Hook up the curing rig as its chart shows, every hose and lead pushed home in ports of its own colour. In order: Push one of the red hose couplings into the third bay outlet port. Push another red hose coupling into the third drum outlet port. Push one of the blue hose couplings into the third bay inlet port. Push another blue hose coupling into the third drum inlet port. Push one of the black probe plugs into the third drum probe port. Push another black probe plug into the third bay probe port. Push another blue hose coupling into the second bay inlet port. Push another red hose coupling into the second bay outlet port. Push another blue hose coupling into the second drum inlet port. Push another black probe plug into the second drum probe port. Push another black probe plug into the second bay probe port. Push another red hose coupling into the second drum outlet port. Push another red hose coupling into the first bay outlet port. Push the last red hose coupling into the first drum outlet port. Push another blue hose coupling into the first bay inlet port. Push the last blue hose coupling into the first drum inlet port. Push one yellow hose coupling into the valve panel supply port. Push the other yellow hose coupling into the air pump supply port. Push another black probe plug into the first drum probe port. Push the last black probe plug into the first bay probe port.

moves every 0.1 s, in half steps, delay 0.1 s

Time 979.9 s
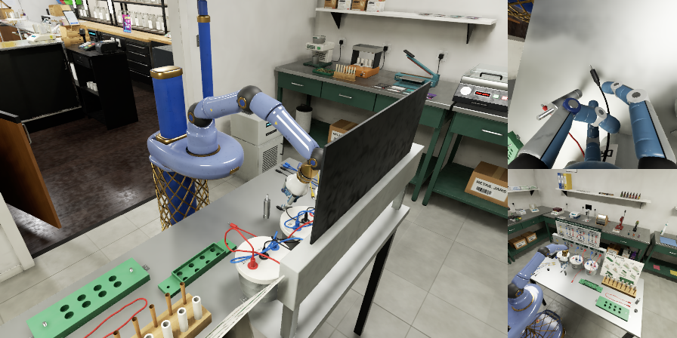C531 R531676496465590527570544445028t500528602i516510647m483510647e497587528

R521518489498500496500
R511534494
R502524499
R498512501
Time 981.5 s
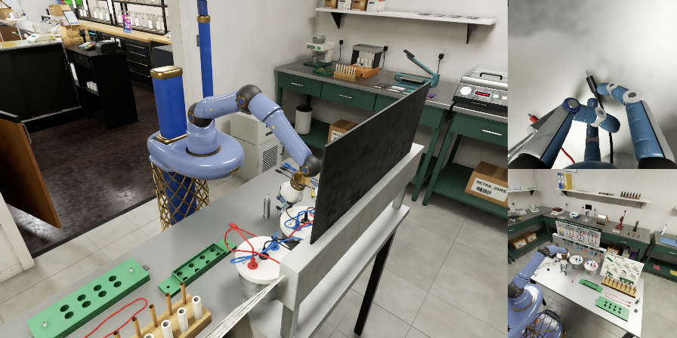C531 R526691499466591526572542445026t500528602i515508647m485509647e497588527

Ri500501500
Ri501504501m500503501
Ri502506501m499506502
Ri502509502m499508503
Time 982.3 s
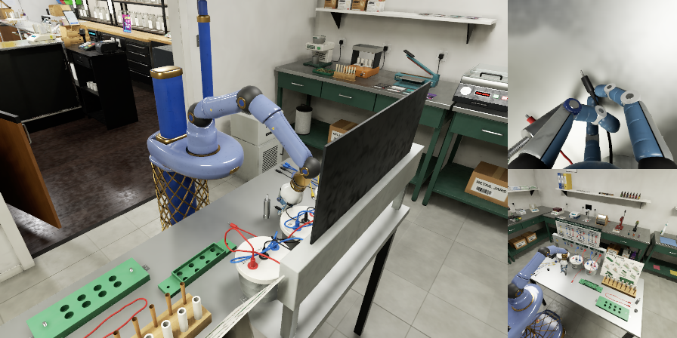C531 R526692499466591526572542445012t500528602i506504643m495504643e497589527

hold
hold
Rt500500498m508499496
hold
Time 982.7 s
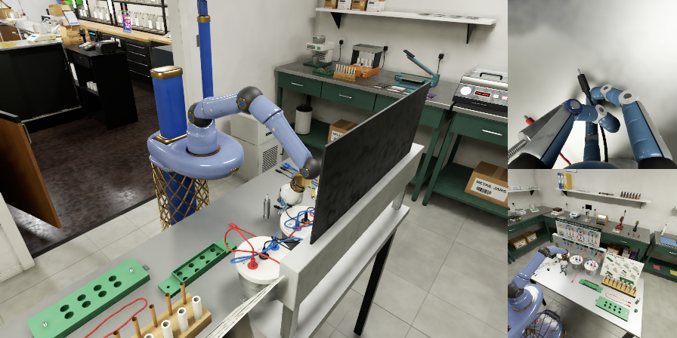C531 R526692499466591526572542445011t500528602i506502642m495502642e497589527

hold
hold
Ri508507505m492507505
Rt500500501i509507505m490507505
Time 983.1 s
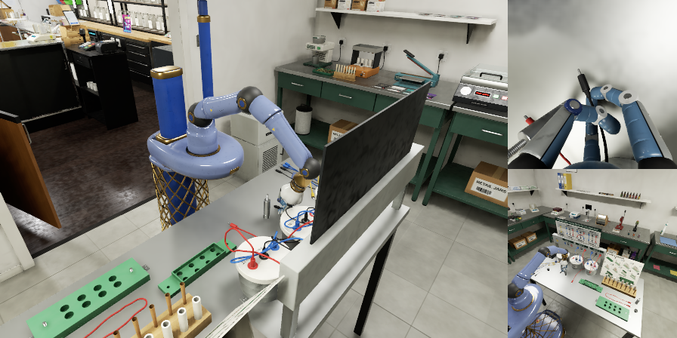C531 R526692499466591526572542445011t500528600i506502642m494502642e497589527

Rm491506504
Rt500500502i510506504m489506504
Ri513508505m486509505
Ri515510506m484510506
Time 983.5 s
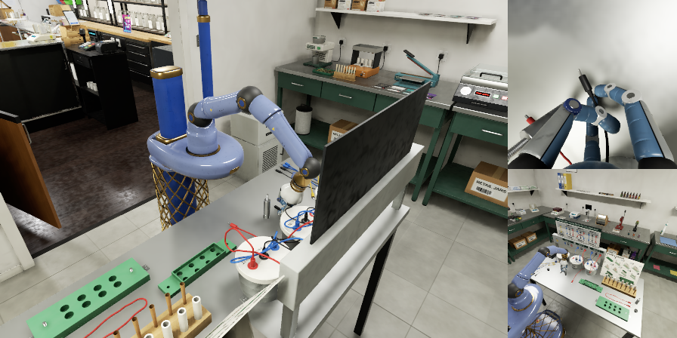C531 R526692499467591526572542445021t500528602i512506645m488506645e497589527

Rt500500498i515510505m485511505
Ri513511505m487511505
Ri510510504m491511504
hold
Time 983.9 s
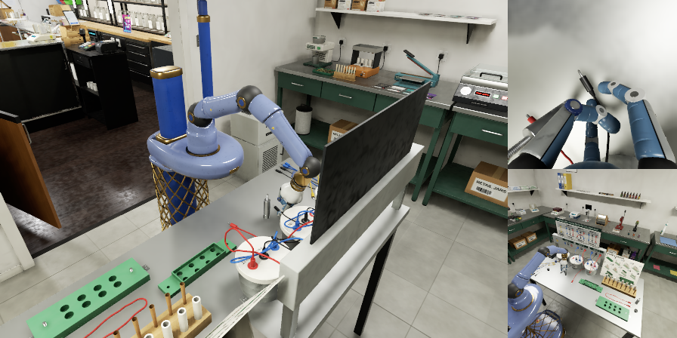C531 R526691499467591526572542445029t500528600i518509647m482509647e497589527

hold
R500504500
R500500500
R499500498505508504500
R497500499509518509500
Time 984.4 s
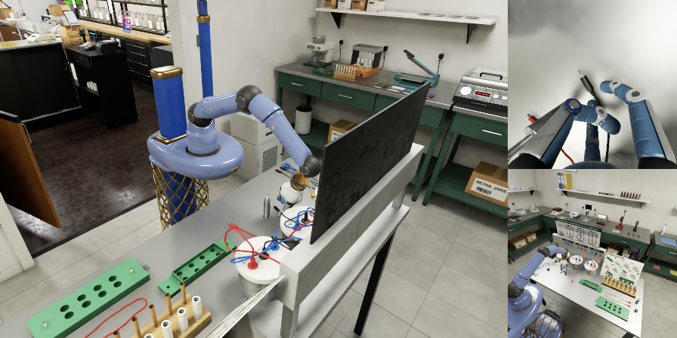C531 R526691499467591526572542445033t500528600i520511648m480512648e496588527

R495502498510524511500t500500502i491495497m509493497
R493504499510524511500i489493496m509491496
R494504501510522511500i491495497m509492497
R497500499509520509500i497498499
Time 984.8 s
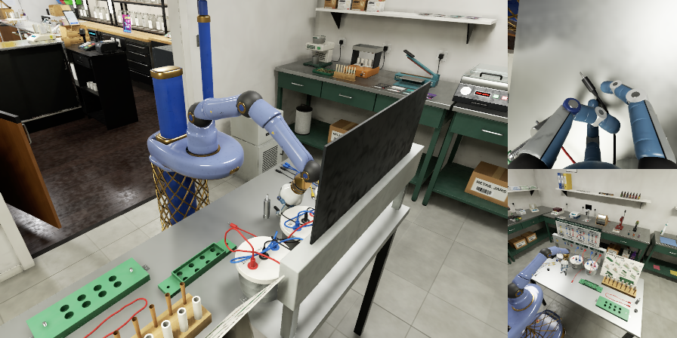C531 R526690499465586537559551437025t500528602i515509646m486508646e497595524

R497500499507514505500
R497500499504508503500
hold
R500498500501500502500
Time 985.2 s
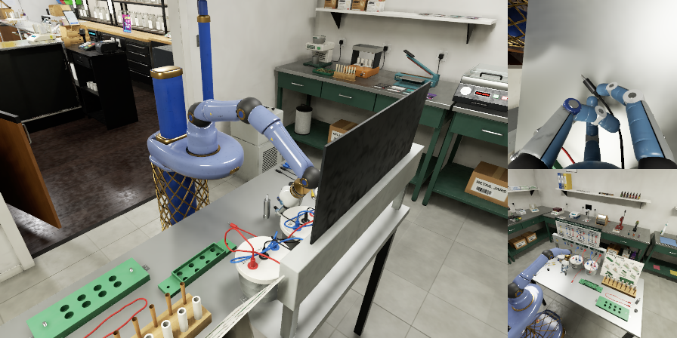C531 R525690499466583544552555435022t500528602i514508646m489506645e497598522

hold
hold
Rt500500499
hold
Rt500500499i498499500
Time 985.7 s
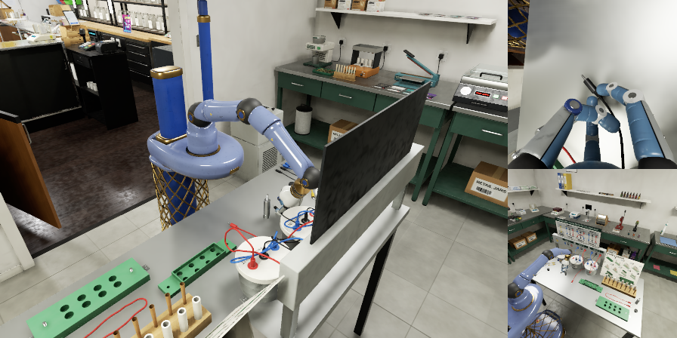C531 R525690499465583544551556435021t500528601i513508646m489506645e497598522

Ri499499500m499501501
Rt500500501m498501501
Rm498501501
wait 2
Rt500500498
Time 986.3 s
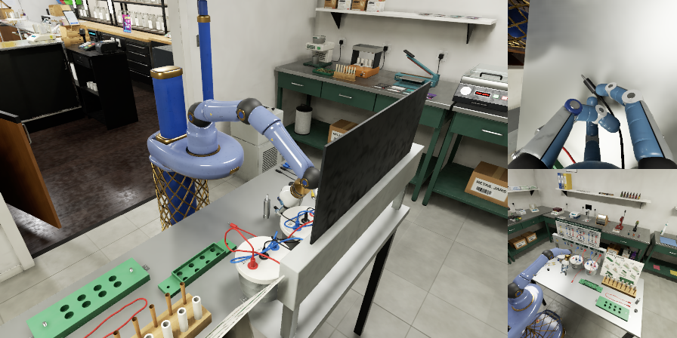C531 R525690499465583544551556435023t500528600i513507646m487507647e497598522

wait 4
R497506504t500500501
R497512506t500500502
R498512505
R499510503m499501500
